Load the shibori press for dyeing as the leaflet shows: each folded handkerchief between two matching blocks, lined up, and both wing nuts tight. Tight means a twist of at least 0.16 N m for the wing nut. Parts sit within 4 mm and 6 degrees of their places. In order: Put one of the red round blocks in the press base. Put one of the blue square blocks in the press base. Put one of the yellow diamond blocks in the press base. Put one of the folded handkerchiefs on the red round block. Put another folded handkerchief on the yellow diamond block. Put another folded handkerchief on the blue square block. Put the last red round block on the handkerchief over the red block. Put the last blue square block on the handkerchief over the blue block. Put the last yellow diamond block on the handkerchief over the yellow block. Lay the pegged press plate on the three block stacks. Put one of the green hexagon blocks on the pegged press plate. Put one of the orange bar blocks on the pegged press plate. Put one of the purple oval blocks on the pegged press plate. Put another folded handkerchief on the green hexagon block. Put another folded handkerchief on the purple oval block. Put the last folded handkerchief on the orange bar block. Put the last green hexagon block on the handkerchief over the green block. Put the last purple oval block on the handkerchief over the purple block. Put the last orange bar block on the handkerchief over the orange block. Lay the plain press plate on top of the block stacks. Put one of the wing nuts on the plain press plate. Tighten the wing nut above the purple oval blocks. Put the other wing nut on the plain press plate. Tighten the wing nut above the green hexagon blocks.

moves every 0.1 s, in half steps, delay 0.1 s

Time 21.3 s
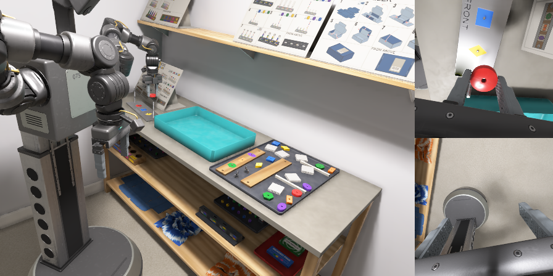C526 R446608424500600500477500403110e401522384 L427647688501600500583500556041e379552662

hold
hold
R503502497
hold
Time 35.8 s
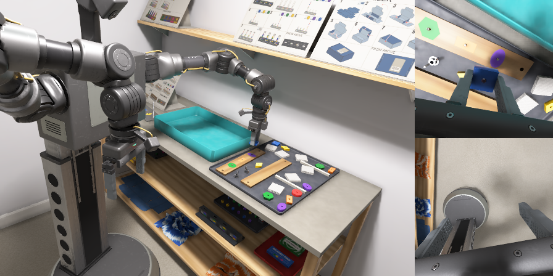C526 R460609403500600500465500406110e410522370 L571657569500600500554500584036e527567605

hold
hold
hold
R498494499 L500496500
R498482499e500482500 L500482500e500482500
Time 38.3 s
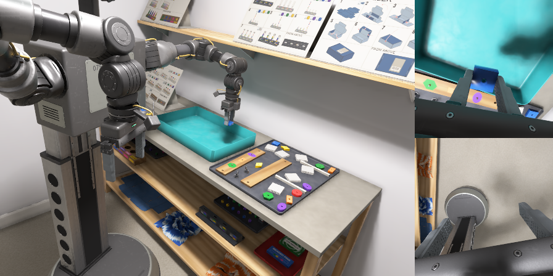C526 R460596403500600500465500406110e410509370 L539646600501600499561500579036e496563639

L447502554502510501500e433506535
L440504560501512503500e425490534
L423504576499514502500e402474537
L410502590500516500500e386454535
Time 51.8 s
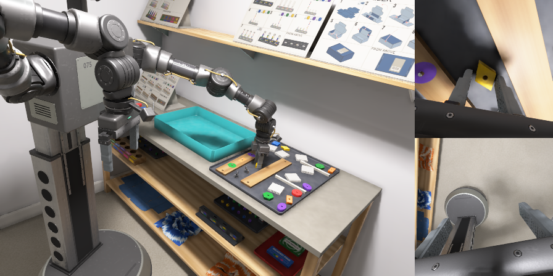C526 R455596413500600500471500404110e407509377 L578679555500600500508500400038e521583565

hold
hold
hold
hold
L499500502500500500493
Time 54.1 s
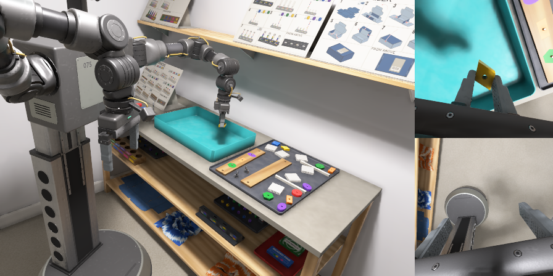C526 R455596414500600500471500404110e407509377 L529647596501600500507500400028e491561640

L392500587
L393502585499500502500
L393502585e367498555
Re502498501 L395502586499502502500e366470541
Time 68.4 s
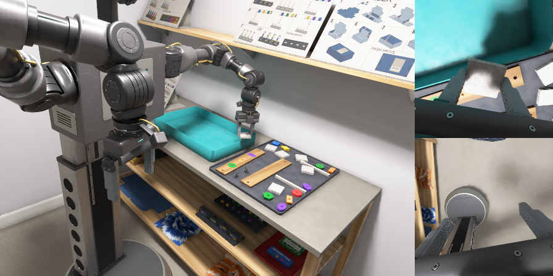C526 R467596386500600500455500411110e414509359 L560657593500600501597500522055e518563623

L413482594499494502500e389478547
L413480594499494502500e394462536
L415480595500496500500e395456528
L417478595500496500500e396462520
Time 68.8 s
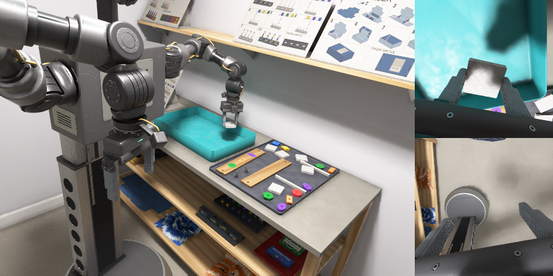C526 R467596387500600500455500411110e414509359 L542653614500600500596500526055e495559634

L414480596500494500500e394470514
L412482596502494501500e399476508
L415482595502496501500e410474502
L419486596500496500500e424476496
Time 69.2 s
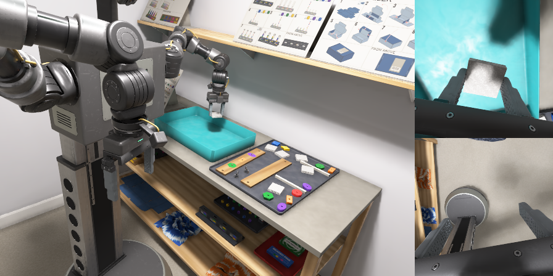C526 R467596387500600500455500411110e414509359 L524649634500600500596500530055e472552637

L422488599500496500500e435482495
L422494604502496501500e450488494
L426498605502496501500e463494495
L430500601
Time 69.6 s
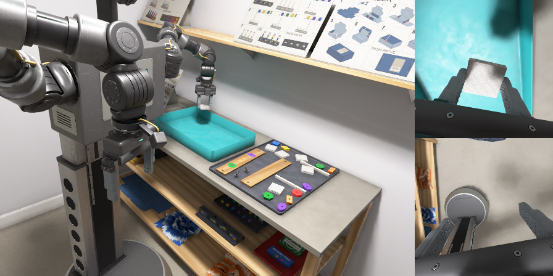C526 R467596386500600500455500411110e414509359 L507647656500600500595500532055e458548636

L438498591500498500500
L454498569
L470500546
L486500522
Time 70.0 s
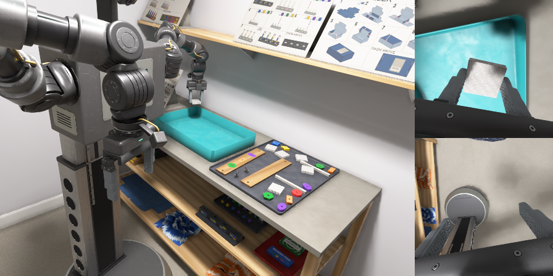C526 R467596387500600500455500411110e414509359 L496647673500600500594500533055e456548636

hold
hold
hold
hold
B499500501
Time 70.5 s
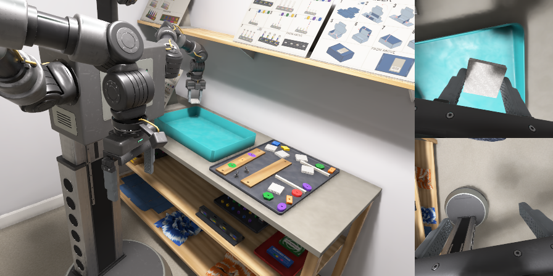C526 R467596386500600500455500411110e414509359 L495647675500600500594500533055e456548636

B493500505
B480500514
B466499524
R490494509 L489502506 B454499533
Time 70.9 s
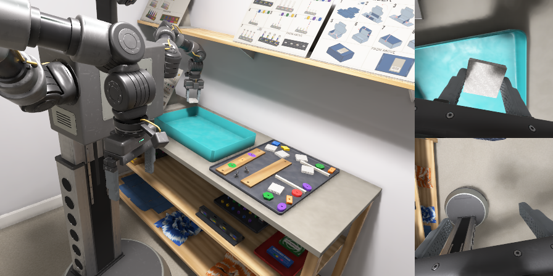C526 R467597389500600500457500410110e413509361 L489646678499600501594501535055e451548639

L486502507 B445498538
B440498542
B440498542
B443498540
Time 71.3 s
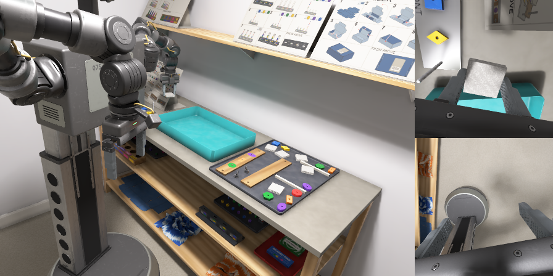C526 R459596408500600500467500406110e410509373 L448647697500600500589500545055e415548653

B450498536
B460499528
B473499518
R507504494 L510498498 B487500509
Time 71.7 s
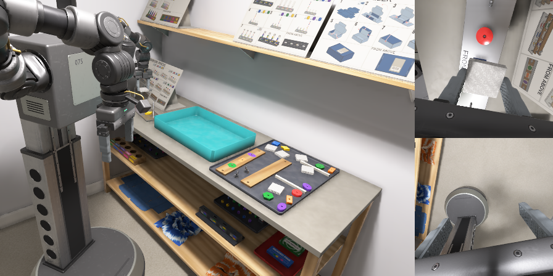C526 R449596424501600500478500403110e405509385 L407647711500600500584500555055e380548663

hold
hold
hold
hold
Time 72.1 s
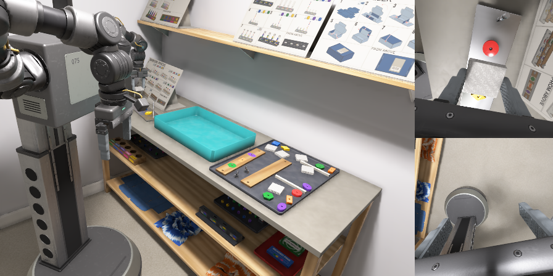C526 R449596426500600500479500402110e403509386 L403647712500600500583500556055e375548665

hold
hold
hold
hold
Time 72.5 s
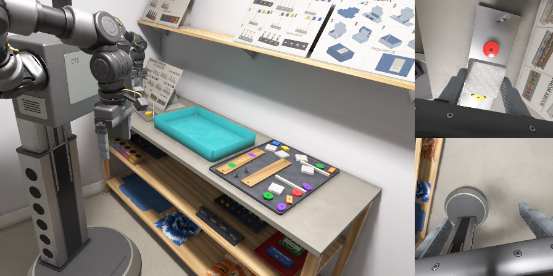C526 R448596426500600500479500402110e404509386 L402647712500600500583500556055e375548665

hold
hold
L497520507
L498544516
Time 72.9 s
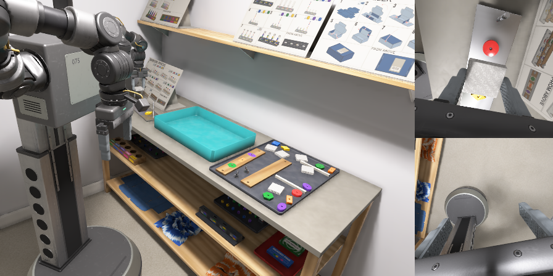C526 R448596426500600500479500402110e404509386 L402647712500600500583500556055e375548665

L498570525
L496588531
L495592528
L496580520502502501500
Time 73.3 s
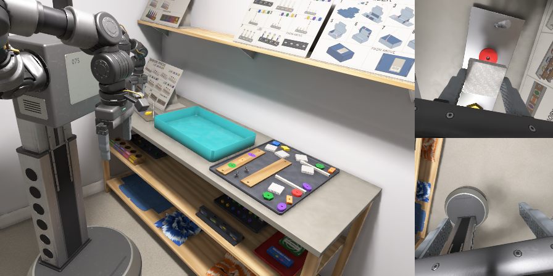C526 R448596426500600500479500402110e404509386 L402660717500600499583500556055e380558668

L498558510
L499536502
L500516500
hold
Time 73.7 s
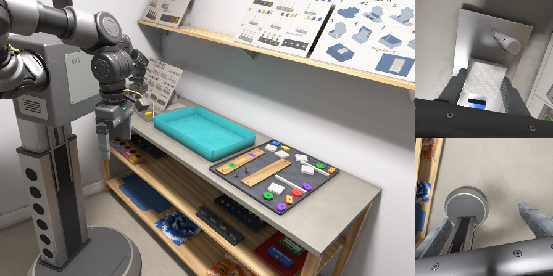C526 R448596426500600500479500402110e404509386 L401674719500600500583500555055e386569669

hold
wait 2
L500500500500500500511
hold
hold
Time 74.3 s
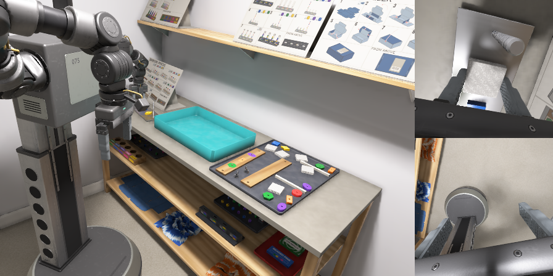C526 R448596426500600500479500402110e404509386 L401674719500600500583500555055e386570669

hold
L500496500
L501478498
L503454497
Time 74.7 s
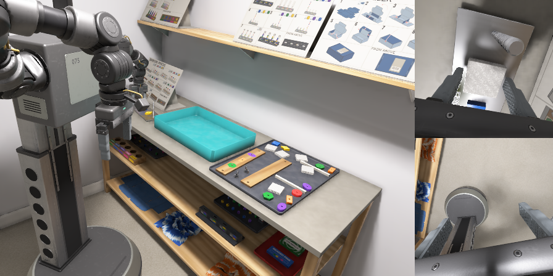C526 R448596426500600500479500402110e404509386 L401674719500600500583500555066e386569669

L519426491
L543406481500498500503
L575412471
L603430461498496499500e514462502
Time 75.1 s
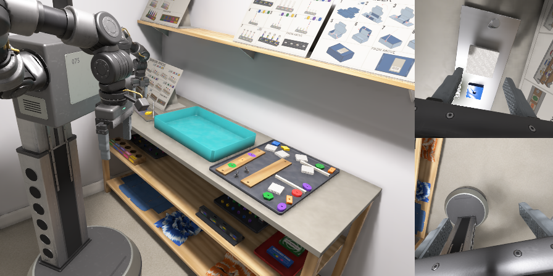C526 R448596426500600500479500402110e404509386 L405660718500600500583500556068e383558669

L619450454498494499500e532482507
L626466453498494499500e546490510
L629482452498494499500
L629492452498492499500
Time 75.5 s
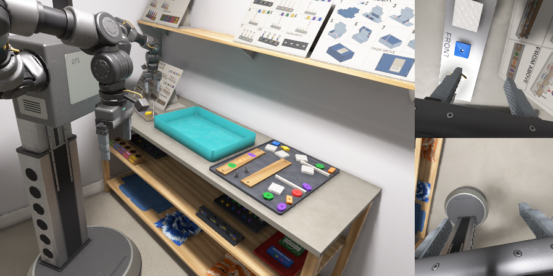C526 R448596426500600500479500402110e404509386 L429648708500600500581500559069e389552670

L629500450500492500500
L629502450500492500500
L627508451500490500500e596508503
L625512450500490500500
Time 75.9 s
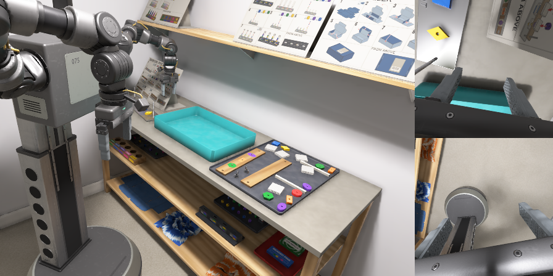C526 R448596426500600500479500402110e404509386 L456647698500600500577500563069e406554672

L627516451500492500500
L626516453500492500500
L627518451500492500500
L627518451501492498500
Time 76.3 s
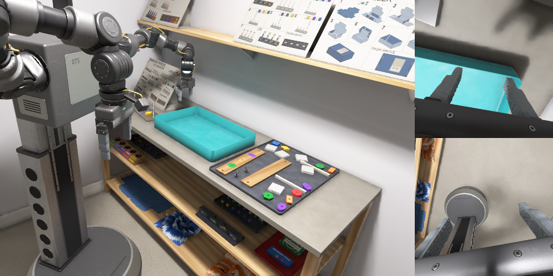C526 R448596426500600500479500402110e404509386 L483650688500600500573500569069e429558670

L627518451501492498500
L624518452500494500500
L621516453500496500500e623532428
L609514457501496498500e619522422
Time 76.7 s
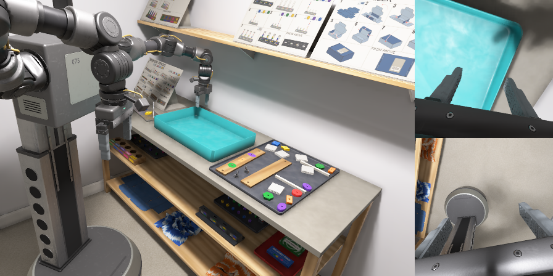C526 R448596426500600500479500402110e404509386 L510654677500600499569501573069e455567661

Re500500500 L587508467e594514426
L554510479502498501500
L526502494
hold
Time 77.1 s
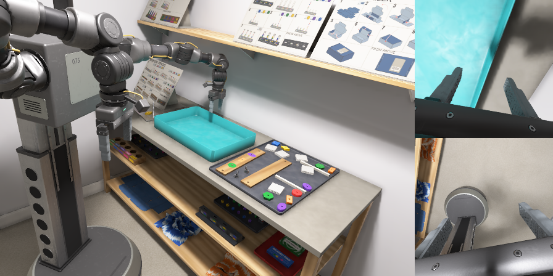C526 R449597426500600500479500402110e404509386 L528657669500600500567501574069e476571645

hold
L499500502
hold
hold
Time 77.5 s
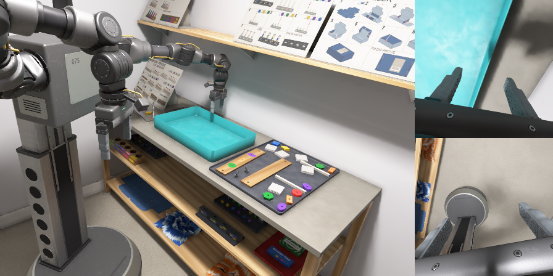C526 R448596426500600500479500402110e404509386 L529657669500600500567500574069e477571643

hold
hold
hold
hold
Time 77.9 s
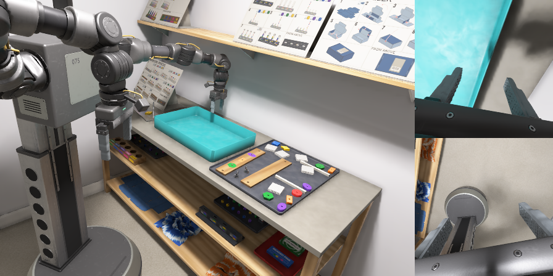C526 R448596426500600500479500402110e404509386 L529657669500600500567500574069e477571643

B503500498
B512500491
B525500482
B538499472
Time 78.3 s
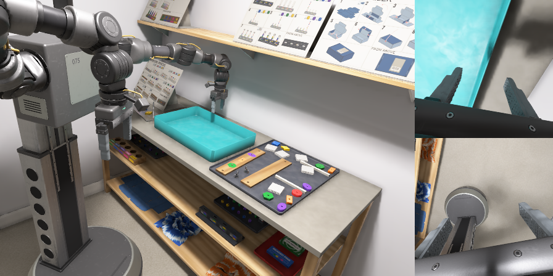C526 R449596425501600500478500402110e404509385 L532656668500600500568500574069e480571642

L510504491 B549498464
R508504492 B557498458
B562498457
B563497456
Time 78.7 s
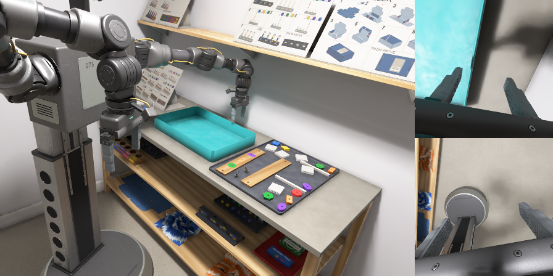C526 R458596410500600500469500405110e409509375 L565657643500600500575500566069e510571623

R496500500 B561497456
B556498461
L497496501 B549498468
B539499473
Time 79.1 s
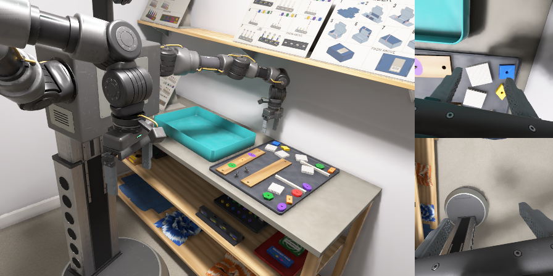C526 R466596389500600500457500410110e413509361 L602657607500600500583500556069e546571594

R497498503 L497498503 B526499482
R495496507 L492498510 B512500492
hold
hold
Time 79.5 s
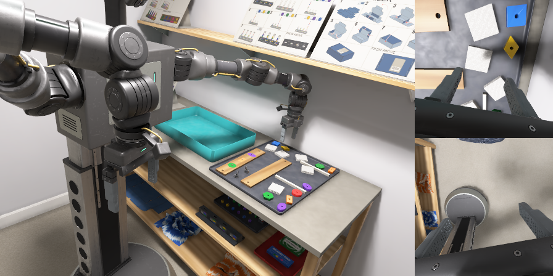C526 R470597379500600500452500413110e415509355 L619657588499600501586500551069e561571579

L499498502
hold
hold
hold
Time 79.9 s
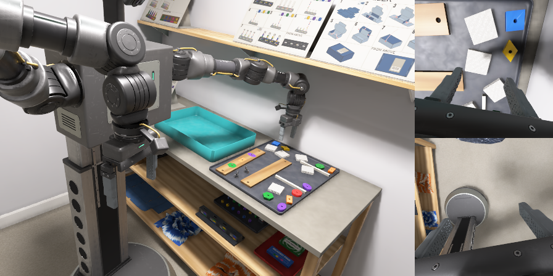C526 R469596380500600500452500412110e415509355 L617657590500600500586500552069e560571580

hold
hold
hold
hold
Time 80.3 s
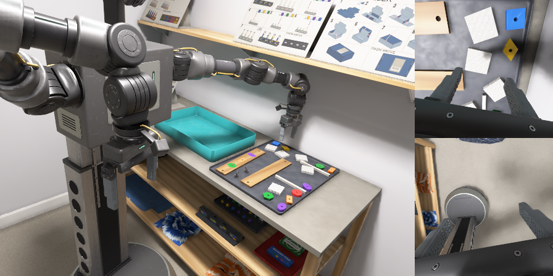C526 R469596380500600500452500412110e415509355 L617657590500600500586500552069e560571579

L498516495
L494536493
L489560491
L488576486
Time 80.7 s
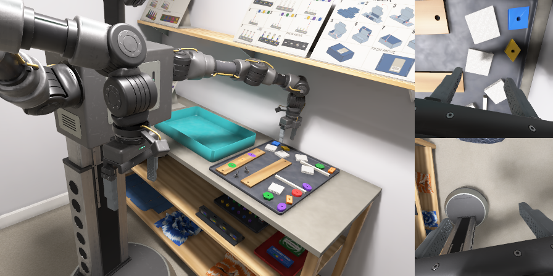C526 R470596380500600500452500412110e415509355 L617660589500600500586500552069e560573580

L491574490
L497564492
L499542497
L498526499
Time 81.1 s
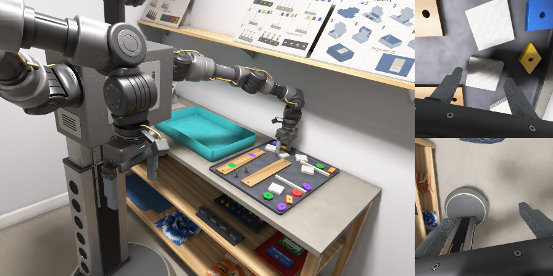C526 R470596380500600500452500412110e415509355 L615675587500600500586500552069e560582577

L499512502
hold
hold
L500498500500500500480
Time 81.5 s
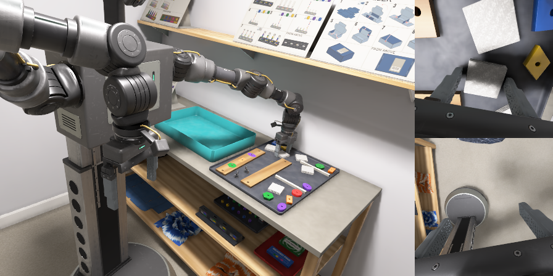C526 R469596380500600500452500412110e415509355 L615679587500600500586500551069e560584574

hold
hold
hold
L500500500
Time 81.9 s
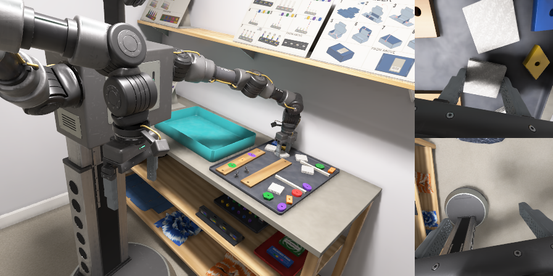C526 R469596380500600500452500412110e415509355 L615679587500600500586500551055e560584575

hold
L500500500500500500493
L500500500500500500504
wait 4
L500480500
L496460498
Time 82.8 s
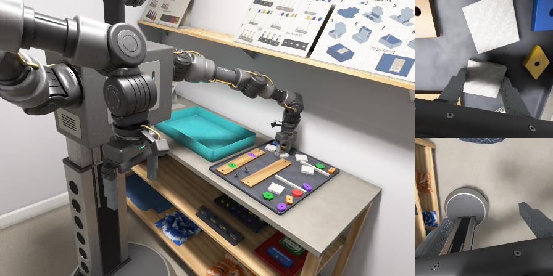C526 R469596380500600500452500412110e415509355 L615679587500600500586500551055e560584574

L479446498
L456444497
L429456494
L404470492500502500500
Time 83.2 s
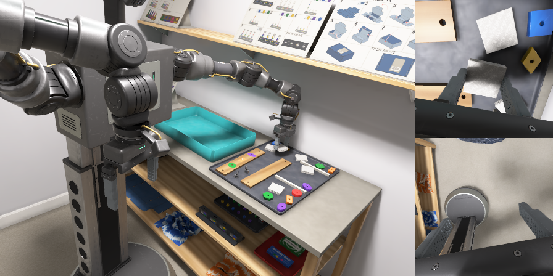C526 R470596380500600500452500412110e415509355 L609668586500600501586500552055e555576587

L392470489497504501500
L383458490497504501500
L382450498499504502500
L386446513499506502500
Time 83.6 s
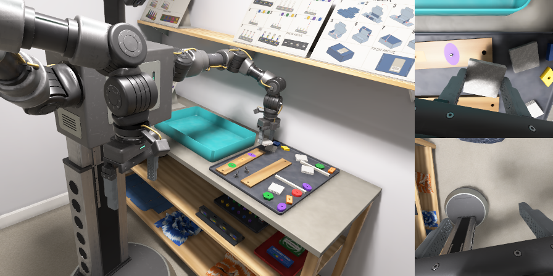C526 R470596380500600500452500412110e415509355 L586660585501600501587498549055e539566607

L392448535498506504500
L398450557498506504500
L403462572498508504500
L401476580499508502500e395448539
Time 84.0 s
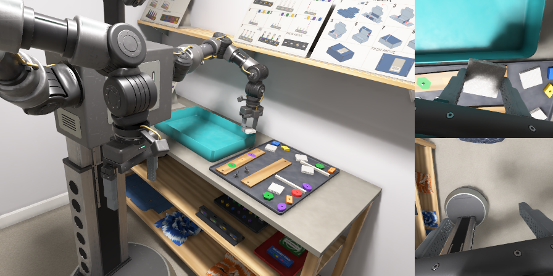C526 R469596380500600500452500412110e415509355 L565649594501600501589499545055e521553620

L403488583497506501500e394456531
L405494582498506499500e400460521
L405498582500506500500e402466516
L404500584500506500500e402472511
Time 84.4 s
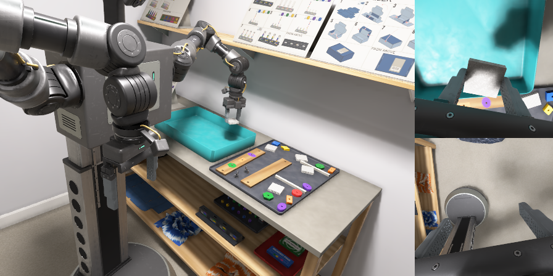C526 R469596380500600500452500412110e415509355 L544647611500600500591500541055e499543627

L404500584500506500500e409478505
L404498584500506500500e416478499
L404498584500504500500e417482496
L404498584502504501500e422486494
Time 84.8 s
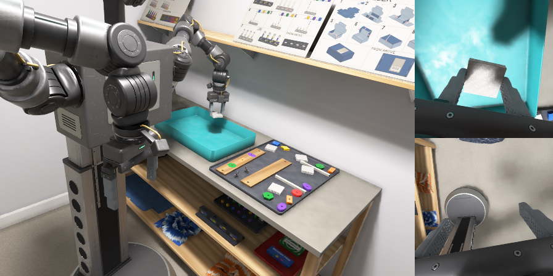C526 R469596380500600500452500412110e415509355 L524647629500600500593500536055e479537628

L409498577
L415500573
L434500559500500500500
L456500538
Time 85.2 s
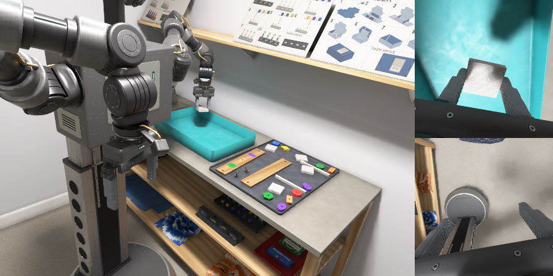C526 R469596380500600500452500412110e415509355 L505647645500600500594500535055e464535627

L476500520
hold
hold
hold
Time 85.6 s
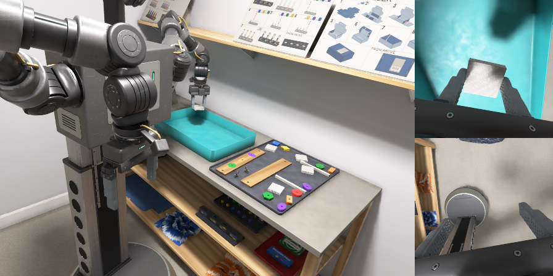C526 R469596380500600500452500412110e415509355 L501647649500600500594500535055e461535626

hold
hold
B494500504
B482500513
B467499525
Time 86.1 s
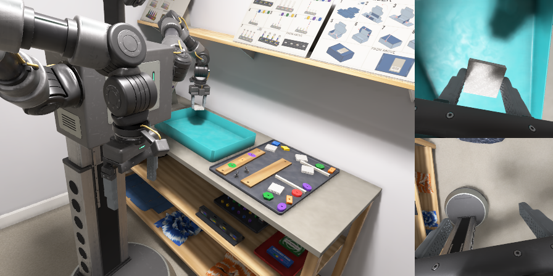C526 R470596380500600500452500412110e415509355 L500647650500600500594500535055e460535627

L491500507 B454498535
R489492511 L487502510 B446498540
B442498541
B441498542
